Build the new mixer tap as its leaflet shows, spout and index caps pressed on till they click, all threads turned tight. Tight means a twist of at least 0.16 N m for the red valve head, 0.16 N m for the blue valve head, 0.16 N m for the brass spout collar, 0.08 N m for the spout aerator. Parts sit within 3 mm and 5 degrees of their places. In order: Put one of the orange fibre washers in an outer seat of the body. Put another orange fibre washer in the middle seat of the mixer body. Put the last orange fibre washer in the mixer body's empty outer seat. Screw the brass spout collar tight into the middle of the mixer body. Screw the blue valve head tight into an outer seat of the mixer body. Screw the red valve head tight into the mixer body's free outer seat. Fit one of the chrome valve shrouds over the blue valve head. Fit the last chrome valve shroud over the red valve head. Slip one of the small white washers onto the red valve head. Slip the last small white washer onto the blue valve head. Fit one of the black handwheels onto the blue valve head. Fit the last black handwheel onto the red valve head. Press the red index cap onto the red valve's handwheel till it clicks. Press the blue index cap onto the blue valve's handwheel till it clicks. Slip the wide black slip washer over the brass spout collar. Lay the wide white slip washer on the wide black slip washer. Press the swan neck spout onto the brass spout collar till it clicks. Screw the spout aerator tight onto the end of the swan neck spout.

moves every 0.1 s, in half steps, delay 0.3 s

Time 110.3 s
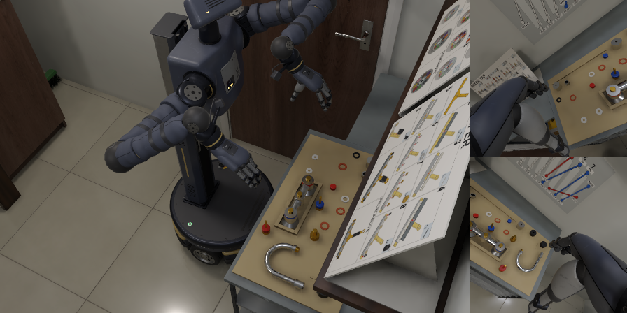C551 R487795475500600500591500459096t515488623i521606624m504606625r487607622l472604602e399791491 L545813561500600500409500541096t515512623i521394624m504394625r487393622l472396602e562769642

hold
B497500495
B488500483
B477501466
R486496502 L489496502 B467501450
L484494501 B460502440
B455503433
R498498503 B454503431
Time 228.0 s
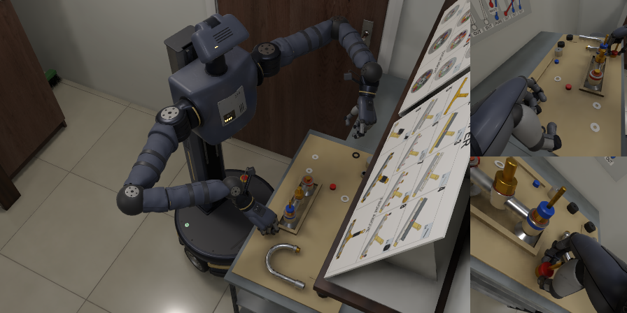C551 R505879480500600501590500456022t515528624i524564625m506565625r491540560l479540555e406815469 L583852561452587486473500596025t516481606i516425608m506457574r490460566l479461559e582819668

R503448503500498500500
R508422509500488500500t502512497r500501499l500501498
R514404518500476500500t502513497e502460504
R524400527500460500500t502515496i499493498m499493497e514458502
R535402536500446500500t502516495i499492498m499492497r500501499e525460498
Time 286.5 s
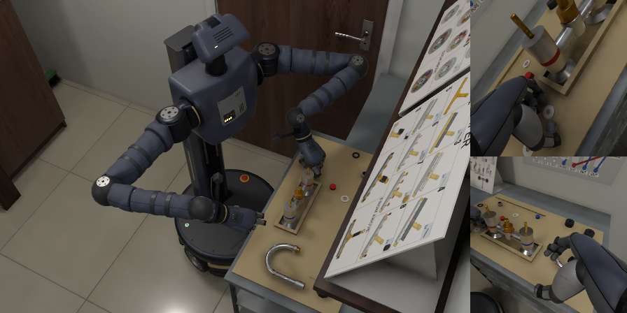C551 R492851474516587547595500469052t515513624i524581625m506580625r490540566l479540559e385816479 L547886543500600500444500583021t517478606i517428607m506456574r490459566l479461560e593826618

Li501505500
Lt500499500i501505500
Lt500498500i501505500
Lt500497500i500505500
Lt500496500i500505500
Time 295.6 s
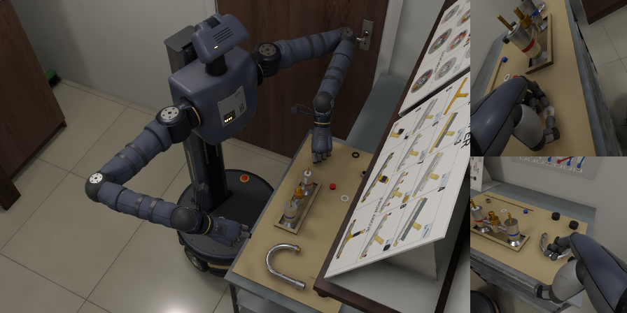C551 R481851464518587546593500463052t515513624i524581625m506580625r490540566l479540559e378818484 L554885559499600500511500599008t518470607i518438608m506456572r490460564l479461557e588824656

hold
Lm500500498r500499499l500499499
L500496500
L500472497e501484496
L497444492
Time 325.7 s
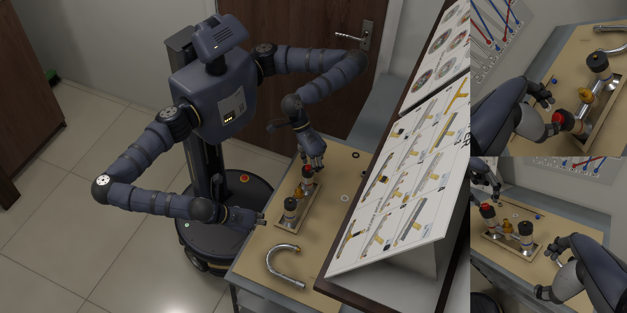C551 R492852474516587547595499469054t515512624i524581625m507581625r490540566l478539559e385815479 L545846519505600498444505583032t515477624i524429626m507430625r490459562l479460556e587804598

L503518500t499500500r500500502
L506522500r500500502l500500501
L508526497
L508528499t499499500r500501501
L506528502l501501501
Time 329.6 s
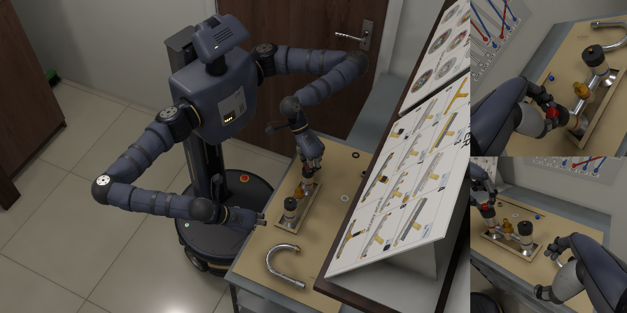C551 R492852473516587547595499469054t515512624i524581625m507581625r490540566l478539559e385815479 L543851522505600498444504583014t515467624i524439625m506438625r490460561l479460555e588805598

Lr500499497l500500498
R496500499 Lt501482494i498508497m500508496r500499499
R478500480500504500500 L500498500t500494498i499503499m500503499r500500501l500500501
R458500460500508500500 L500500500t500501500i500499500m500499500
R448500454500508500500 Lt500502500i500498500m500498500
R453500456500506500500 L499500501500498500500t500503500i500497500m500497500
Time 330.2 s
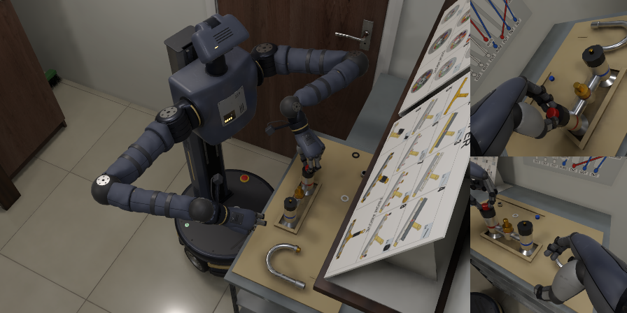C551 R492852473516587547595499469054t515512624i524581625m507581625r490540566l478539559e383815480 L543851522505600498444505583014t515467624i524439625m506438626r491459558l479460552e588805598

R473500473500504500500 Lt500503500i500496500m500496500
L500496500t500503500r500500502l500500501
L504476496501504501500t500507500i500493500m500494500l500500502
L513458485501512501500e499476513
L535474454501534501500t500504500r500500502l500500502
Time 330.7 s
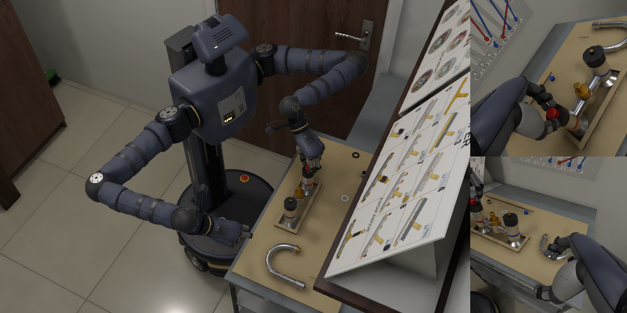C551 R481852463519586546593499463054t515512624i524581625m507581625r490540566l478539559e378817484 L543850522505600497444505582022t515472625i524435625m506434626r491460559l479460554e587805598

L559504424501556501500
L572534412503568503500r499500502l500500502
L577552410503570503500r499500502
L571562413501566501500l500500502
R497500500 L564568418499562501500r500500502
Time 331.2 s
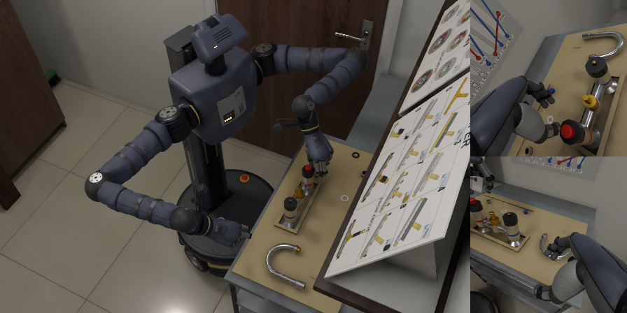C551 R481852463519587546593499463054t515512624i524581625m507581625r490540566l478539559e378817484 L551846510503600499471502596034t515478625i524429625m506429626r491460563l478460556e589809601

L556576424499558501500r500500502
L552580432500552500500l501500501
L539576449500538500500
L525568469500524500500l501501501
L510542485500514500500
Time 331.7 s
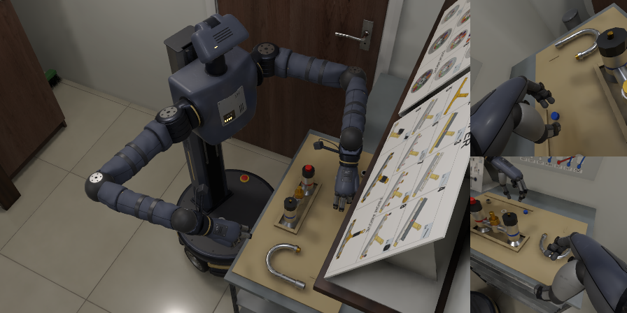C551 R481852463519587546593499463054t515512624i524581625m507581625r490540566l478539559e378817484 L569864488501600500529500596034t515478625i524429625m506429626r490460565l478460559e584824588

L503516497
L500502500
hold
hold
L499510501e501500501
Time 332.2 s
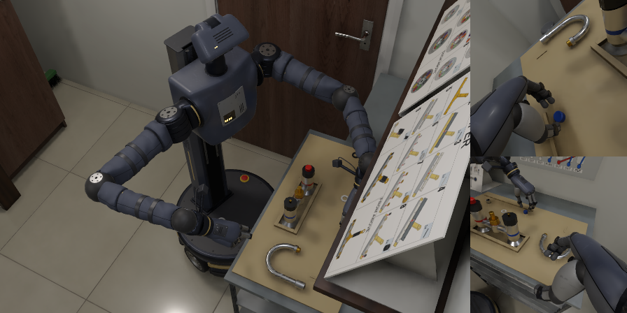C551 R481852463519587546593499463054t515512624i524581625m507581625r490540566l478539559e378817484 L574875482500600500544500590034t515478625i524429625m506429626r490460566l479461560e580830581

L499520504e503502505
L502524504
L501522501
L500516500
hold
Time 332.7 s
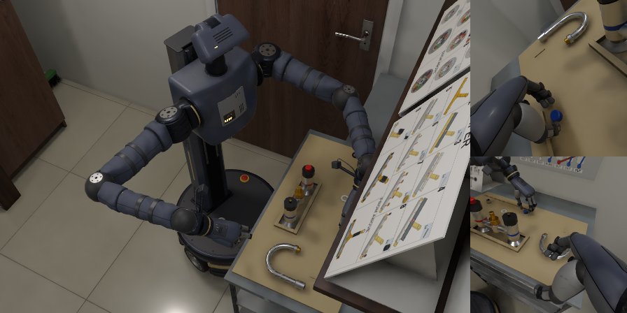C551 R481852463519587546593499463054t515512624i524581625m507581625r490540566l478539559e378817484 L574879483500600500544500590034t515478625i524429625m506429626r490460566l479461560e580831582

hold
Lt500497500i500503500m500504500
Lt500494500i500505500m500506500
Li500505500
Lt500495500i500505500m500506500
Lt500495500i500505500m500506500
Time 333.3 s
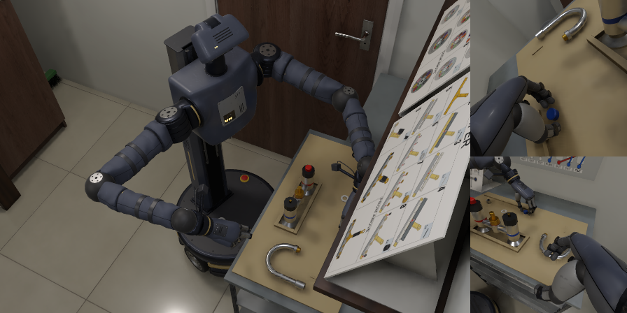C551 R481852463519587546593499463054t515512624i524581625m507581625r490540566l478539559e378817484 L574881483500600500544500590029t515475625i524431626m506432626r490460566l479461560e580832582

Lt500495500i500505500m500506500
Lt500495500i500506500m500506500
Lt500500499i500506500m500501499
Lt500493498i499503499m500504498
Lt501485496i499504498m500507497r500499498l500500498
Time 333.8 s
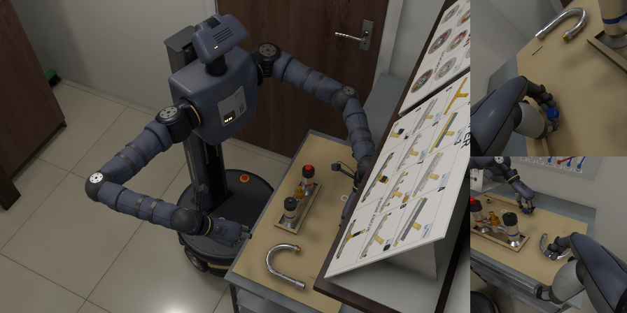C551 R481852463519587546593499463054t515512624i524581625m507581625r490540566l478539559e378817484 L574881483500600500544500590017t515470625i524437626m506438626r490460566l479461560e580832582

Lt502480494i499505497m499508496r500500497
Lt502482494i499507497l501500497
Li498509497m499509496r500500497l501499497
Lr500500497
Lr500500497l500500498
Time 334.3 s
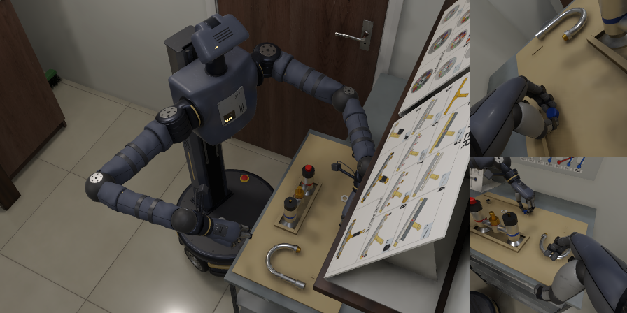C551 R481852463519587546593499463054t515512624i524581625m507581625r490540566l478539559e378817484 L574881483500600500544500590013t515467624i524438625m506440625r490460564l479461558e580832582

L499498501r500500497l500500498
L493478502500496500500
L482454503500494500500r500499497l500499498
L458432505500488500500
L431424509500478500500
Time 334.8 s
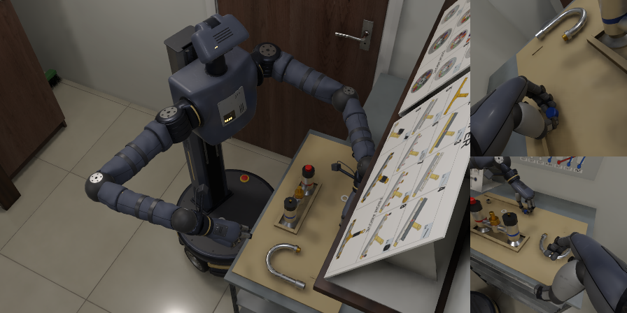C551 R481852463519587546593499463054t515512624i524581625m507581625r490540566l478539559e378817484 L574880483500600500544500590013t515467624i523438625m506440625r490460560l479461554e580831582

L413422511500474500500t501483495i499510497r500499498l500499498
L406426513500472500500t501482494m500510496e503440503
L403430513501470501500r500499499e494434492
L400434513500468503500r499498499l500499499
L399442512500468503500
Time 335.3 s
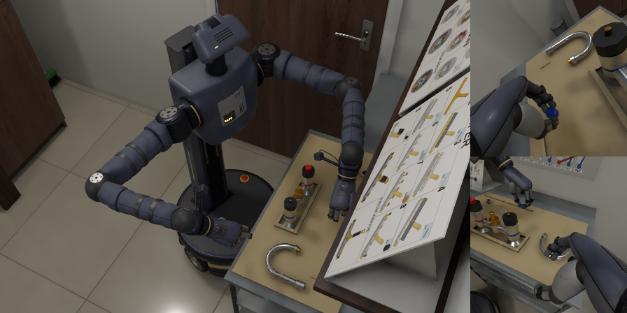C551 R481852463519587546593499463054t515512624i524581625m507581625r490540566l478539559e378817484 L557862485501600500528500596013t515468624i524439625m506440625r490459557l478459552e583818585

L402450512501468501500
L421474511501474501500
L445496508500482500500
L470506503500490500500
hold
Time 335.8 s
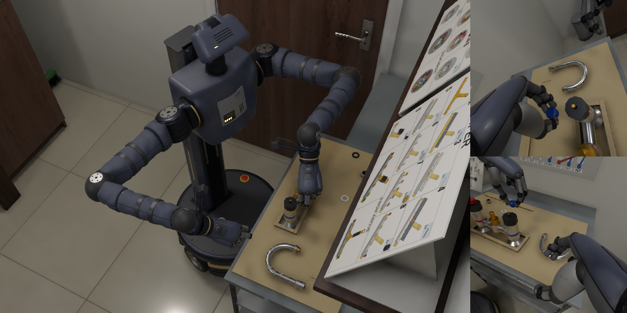C551 R481852463519587546593499463054t515512624i524581625m507581625r490540566l478539559e378817484 L529846488500600500497500600013t515468624i524439625m506440625r490457556l478458551e577804578

hold
hold
L503502503498500506500
L504506504495500512500
L504508504
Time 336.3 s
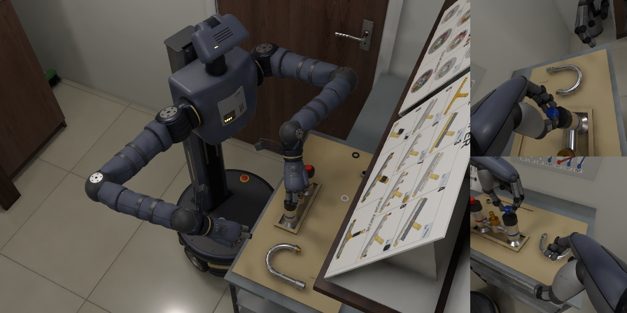C551 R481852463519587546593499463054t515512624i524581625m507581625r490540566l478539559e378817484 L525847489501600500493500600013t515468624i524439625m506440625r490457556l478458551e575804576

L502508504
L499510501
L499514499
L500514500e500500500
L501510501
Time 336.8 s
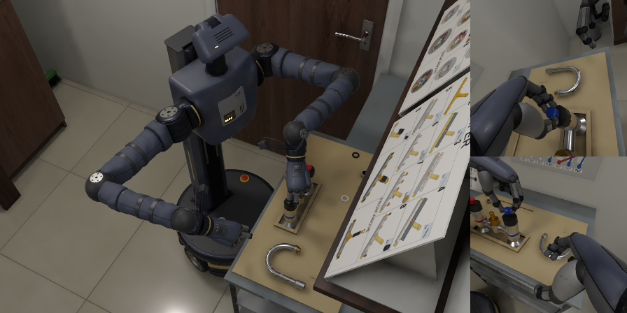C551 R481852463519587546593499463054t515512624i524581625m507581625r490540566l478539559e378817484 L526849489495600498493502600013t515468624i524439625m506440625r490457556l478458551e577807578

hold
hold
hold
Lt500491497i499505498m500505498
L500500500500498500500t500499500i500500501m500501500
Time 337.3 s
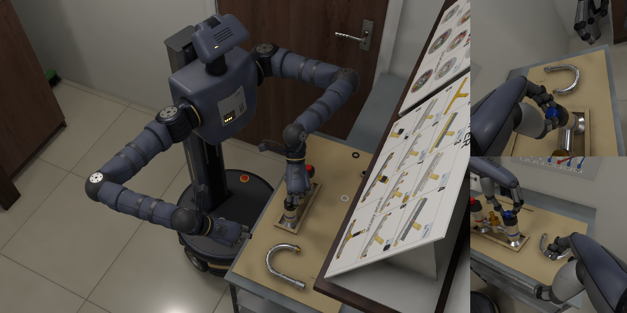C551 R481852463519587546593499463054t515512624i524581625m507581625r490540566l478539559e378817484 L526851489495600498493502600013t515468624i524439625m506440625r490457556l478458551e577807578

Lt500501500i500498500m500498500
L500500500500498500500t500502500i500497500m500497500
Lt500503499i500496499m500496499
L500498500t500508500i500492500m500491500r500501502l500501501
L501486499t500506500i500494500m500492500r501503503l501503503
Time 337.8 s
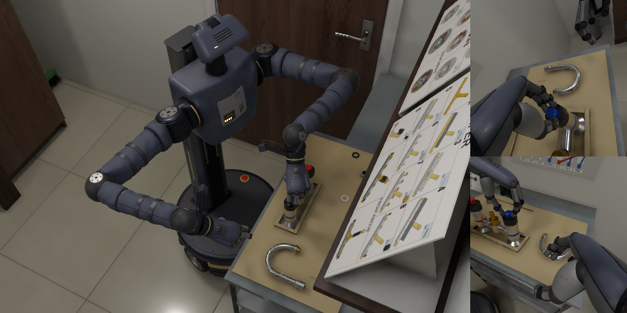C551 R481852463519587546593499463054t515512624i524581625m507581625r490540566l478539559e378817484 L526851489495600498492502600017t515470625i524438626m506439626r490457556l478458551e577807578

L500474494499502499500r500502506l500502504
L500478482r500501504l501502506
L501488472500502500500r500500503
L501500474r500500502l501500504
L500508484r500500502
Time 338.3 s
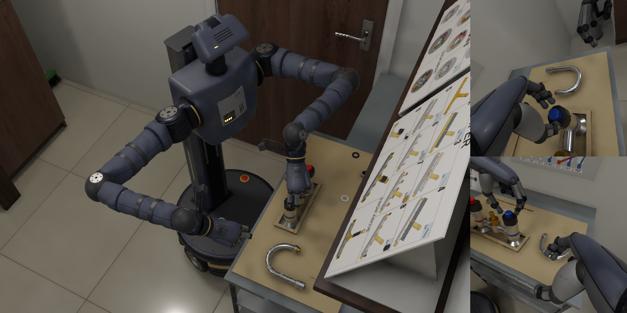C551 R481852463519587546593499463054t515512624i524581625m507581625r490540566l478539559e378817484 L526847487496600497492503600032t515476624i524430625m506429626r490460561l478461555e576805577

L500514494i499500500r500500502
L500516500r500500502l500500501
L504522498r500500502
L507524495r500500502
L505526497
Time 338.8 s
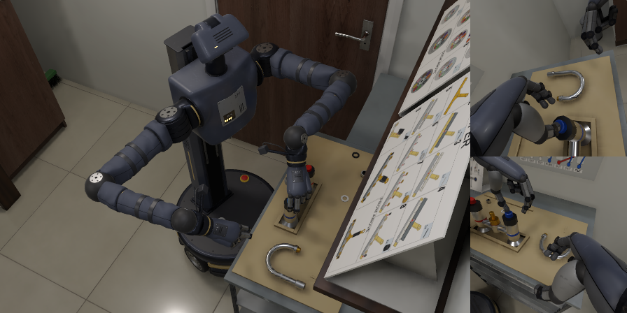C551 R481851463519587546593499463054t515512624i524581625m507581625r490540566l478539559e378817484 L526847484496600497493502600033t514478624i524430625m506429626r490460564l479461559e574806574

L503528500t500497501
L501530499
L500530497t500497501
L501532496
L502532494
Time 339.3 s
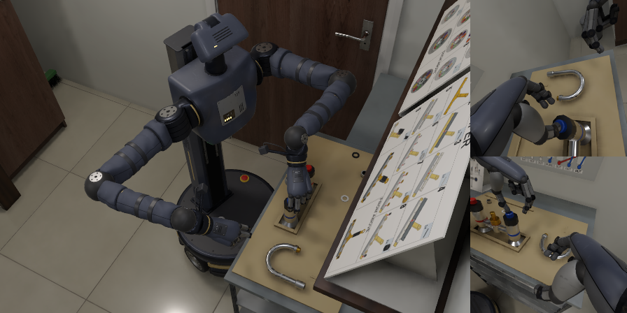C551 R481851464519587546593499463054t515512624i524581625m507581625r490540566l478539559e378817484 L526848484495600498493502600033t515478624i523430625m506429626r490460566l478461559e574807574

Lt501497500
L505532497
Lt502496500
hold
L503532497
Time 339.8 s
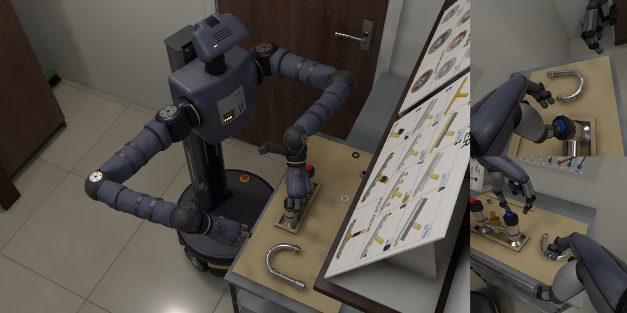C551 R481851464519587546593499463054t515512624i524581625m507581625r490540566l478539559e378817484 L526848484495600498493502600033t515478625i523430625m506429626r490460566l478461559e574807574

hold
Lt501496500
L503522497
L501514499
L500504500497500500500
L500496506
L500496518e509492514
L499498531t500500499e514490520
L499506528t500502500
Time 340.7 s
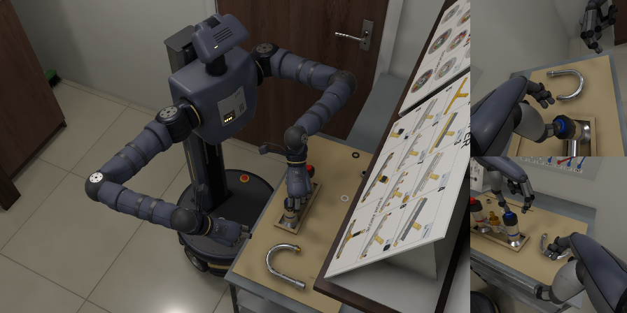C551 R481852463519587546593499463054t515512624i524581625m507581625r490540566l478539559e378817484 L526847484495600498493501600030t515475625i523430625m506429626r490460566l478461559e575807575

L500514516t499496500i500504500m500505500
L500520506t500496500i500505500
L500518500t500495500m500505500
L500510500t500496500i500505500m500506500
Lt500496500i500505500m500505500
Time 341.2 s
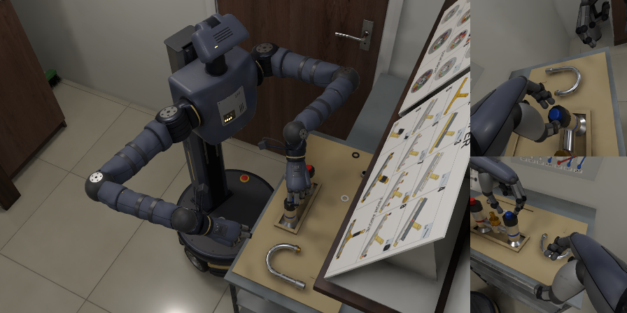C551 R481852463519587546593499463054t515512624i524581625m507581625r490540566l478539559e378817484 L526850489495600497493503600024t515472624i523433625m506433626r490460566l478461559e577807578

Lt500501500i500505500m500506500
Li500501500m500506500
Lt500492498i500504499m500504498
Lt501482495i499508497m500507496r500500497l501500498
L499498501
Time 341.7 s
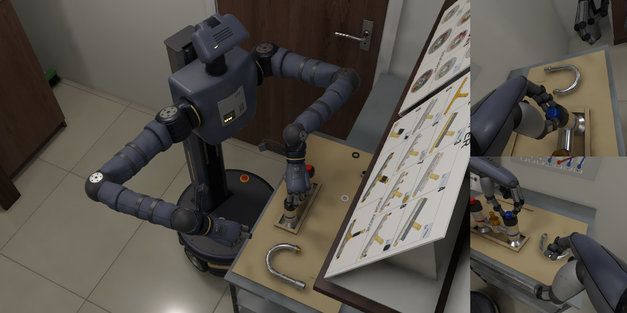C551 R481852463519587546593499463054t515512624i524581625m507581625r490540566l478539559e378817484 L526851489495600497493503600018t515471625i524437626m506439626r490460566l478461559e578807578

L500496500r500500497l501499497
L500494500t502483494i498509497m499508496r500500497
Lt502481494i498510497m499509496l501500498
L500494500t502479492i498511496m499510495r500500497l500500498
Lt502478492i498512496m500511495r500500497l500500498
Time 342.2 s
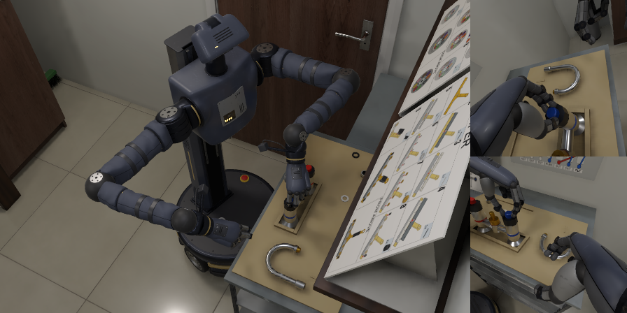C551 R482852463519587546593499463054t515512624i524581625m507581625r490540566l478539559e378817484 L526851489495600498493502600014t515468624i524438625m506440625r490460562l479460556e578807578

Ll500500498
Lm500510495r500499497l500499498
Lt502483494i499509497m500508496r500499498
L500498500t500494498i500503499m500503499r500500501l500500501
L500500500t500501500i500499500m500499500
L499500501500498500500t500502500i499497500m500498500
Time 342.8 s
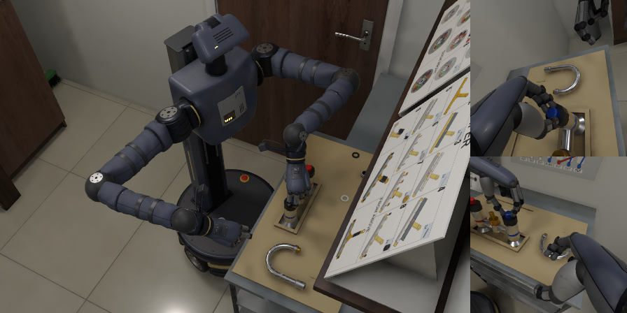C551 R481852463519587546593499463054t515512624i524581625m507581625r490540566l478539559e378817484 L526851489495600497493502600014t515468624i524439625m506440625r490459558l479460553e578807578

Lt500502500i499496500m500496500
L499500501500498500500t500503500i500496500m500496500
L501498501t500506500i500494500m500491500r500500502l500500502
L506482508m500493500r500501503
L515466516
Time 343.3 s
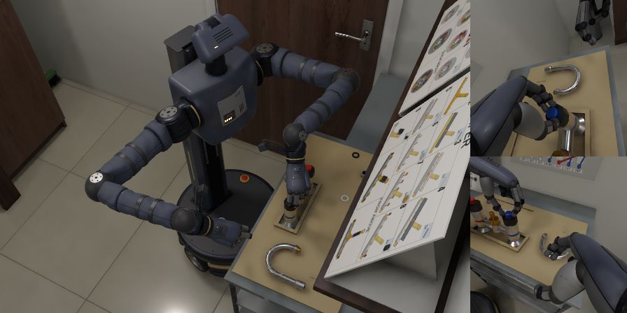C551 R481852463519587546593499463054t515512624i524581625m507581625r490540566l478539559e378817484 L526850489495600497492503600020t515471624i523435625m506437625r490460559l478460554e577807578

L529468531r500500502l500500502
L538482542r500500502
L529494531r500500502l500500502
Lr500500502
Lr500499502l501501502
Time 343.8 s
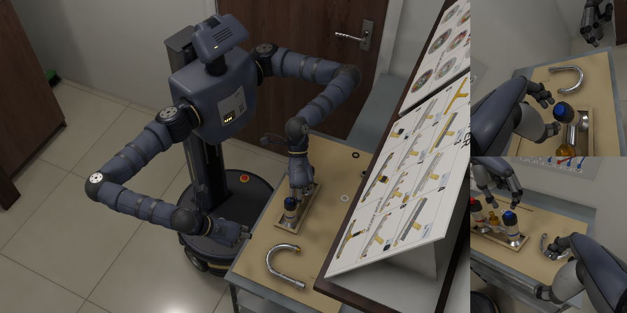C551 R481852463519587546593499463054t515512624i524581625m507581625r490540566l478539559e378817484 L531844495495600497492503600032t515477624i523430625m506430625r490460563l478460557e581805585

hold
hold
hold
L503498503
hold
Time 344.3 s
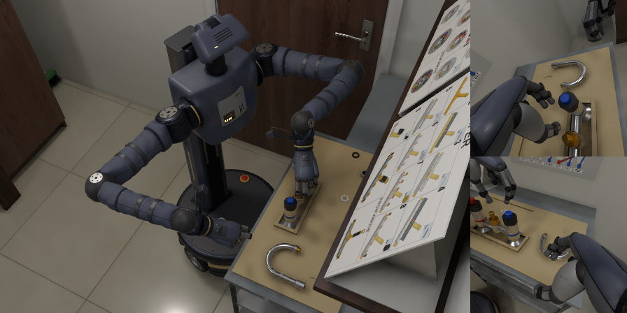C551 R481852463519587546593499463054t515512624i524581625m507581625r490540566l478539559e378817484 L533844496495600497492503600032t515477624i523430625m506430625r491460566l479461559e582805586

hold
hold
hold
Lt500501500i500498500m500501500
Lt500508501i499489502m500509494
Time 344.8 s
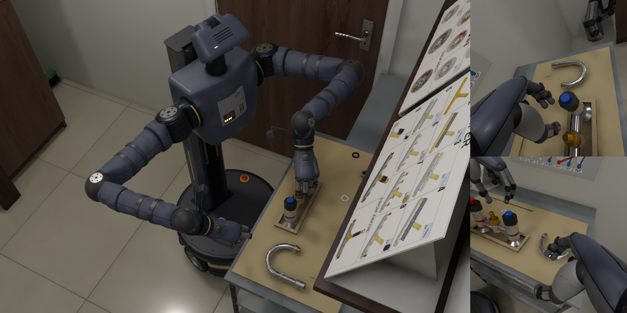C551 R481852463519587546593499463054t515512624i524581625m507581625r490540566l478539559e378817484 L533844497495600497492503600032t515477624i523430625m506430625r491460566l479461559e582805587

Lt500521502i496477502m499520479
Lt500530499i494471499m500525460
Lt500528497i494475496m501517459
Li495486496m501505474
Lm500502490
Lm500500495
Lm500501496
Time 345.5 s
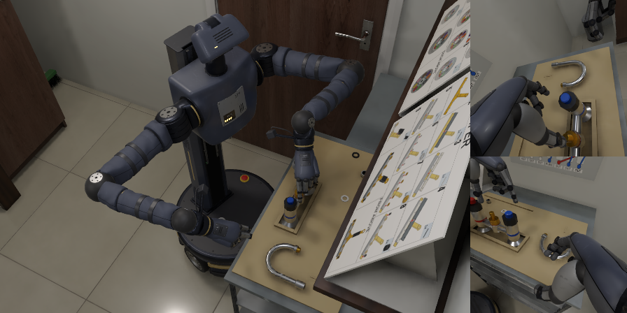C551 R481852463519587546593499463054t515512624i524581625m507581625r490540566l478539559e378817484 L533844497495600497492503600066t515508624i517398625m506456583r491460566l479461559e582805587

hold
hold
L509490511500496500500t501487502i500515502e502486510
L518482522500494500500t501483500i500518497
L534486538501490499500t500485498i500516495
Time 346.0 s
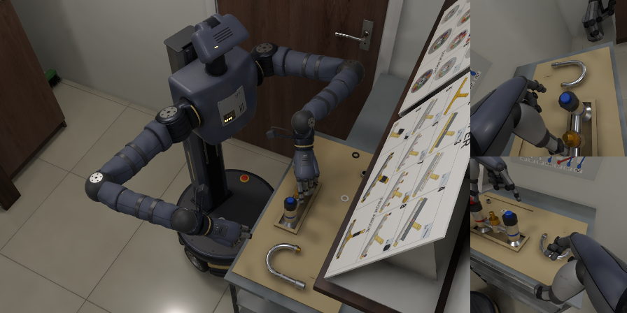C551 R481852463519587546593499463054t515512624i524581625m507581625r490540566l478539559e378817484 L533844497495600497492503600072t515512623i515394623m506457575r491460566l479461559e582805587

L546498551501484499500t500490493i500513485
L558510559500480500500t500489486i501512486
L562518566501480499500t500489485i501511489
L561522567503480500500t501489489i501503496e523508574
L561526567503480500500t500495495i500503499e519508575
